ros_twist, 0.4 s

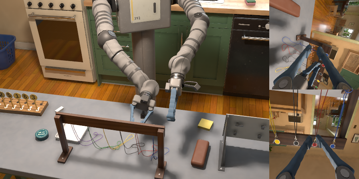R 888 -214 1009, 90 -42 -4, 40 88 -26, 13. L 871 -57 1012, 79 -37 -50, 45 -21 87, 20. Camera 1907 -356 1965, -79 12 -60, 18 98 -5

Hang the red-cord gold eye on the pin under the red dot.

right_twist: {linear: {x: -0.086, y: 0.021, z: 0.020}, angular: {x: 0.00, y: 0.00, z: 0.00}}
right_gripper: {position: 0.013}
left_twist: {linear: {x: 0.000, y: 0.000, z: 0.000}, angular: {x: 0.00, y: 0.00, z: 0.00}}
left_gripper: {position: 0.020}
